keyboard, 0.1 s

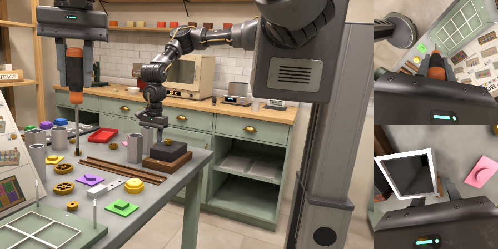R -115 363 1099, 0 100 0, -92 0 40, 46. L -200 59 517, 0 100 0, -98 0 -17, 29. Base. Camera 388, 2 24 97, 100 -7 0

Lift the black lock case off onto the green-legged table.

R> r9 L> x29
